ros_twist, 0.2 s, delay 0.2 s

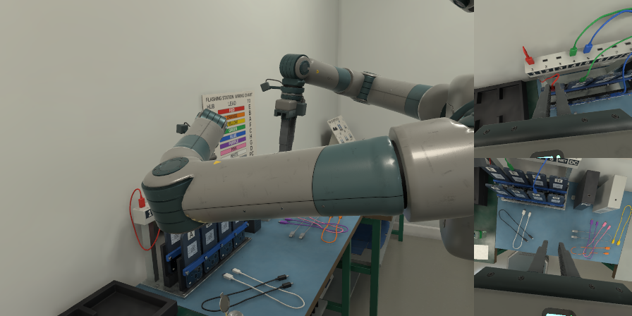R 551 -258 348, 14 0 -99, 0 -100 0, 27. L 771 12 248, 53 -3 -85, -6 -100 0, 12. Base. Camera 150 726 566, 49 -84 -21, -87 -49 -5

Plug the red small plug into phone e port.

right_twist: {linear: {x: 0.001, y: 0.008, z: -0.001}, angular: {x: 0.00, y: 0.00, z: 0.00}}
right_gripper: {position: 0.027}
left_twist: {linear: {x: 0.001, y: 0.009, z: 0.004}, angular: {x: 0.00, y: 0.00, z: 0.00}}
left_gripper: {position: 0.000}
cmd_vel: {linear: {x: 0.000, y: 0.000}, angular: {z: 0.00}}
